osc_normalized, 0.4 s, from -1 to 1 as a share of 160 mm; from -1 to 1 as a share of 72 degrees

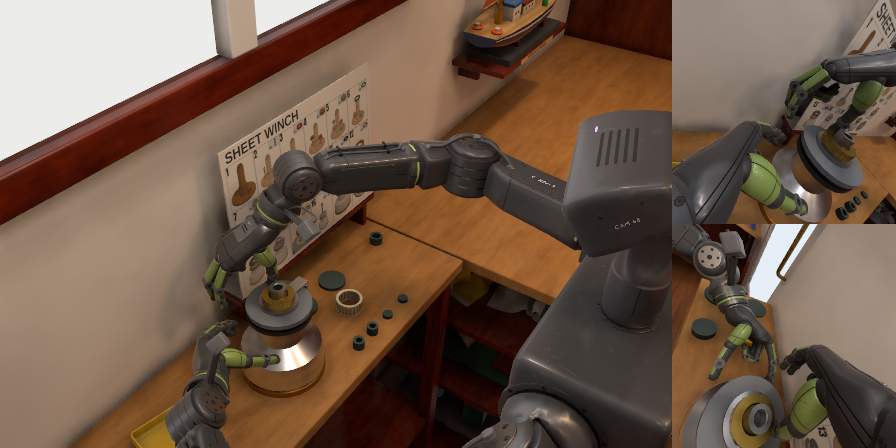R 581 56 173, 0 -2 -100, 54 84 -2, 72, tips 4 1 123, 24 88 125, 6 88 125, -10 41 66, -22 39 59. L 544 95 106, -12 -90 -43, -99 12 3, 88, tips 15 5 125, 24 -98 125, 7 -98 125, -10 -41 66, -21 -39 60. Base. Camera -53 669 979, 47 -64 -61, -81 -59 0

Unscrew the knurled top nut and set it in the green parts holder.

[-0.130, 0.118, 0.009, 0.000, 0.000, 0.000, -0.28, 0.050, 0.014, 0.002, 0.000, 0.000, 0.000, 0.000, 0.000, 0.000, 0.000, 0.000, 0.000, 0.000, 0.000, 0.000, -0.005, 0.013, 0.001, 0.000, 0.000, 0.000, -0.84, 0.000, 0.000, 0.000, 0.000, 0.000, 0.000, 0.000, 0.000, 0.000, 0.000, 0.000, 0.000, 0.000, 0.000, 0.000, 0.001, 0.002, 0.001]
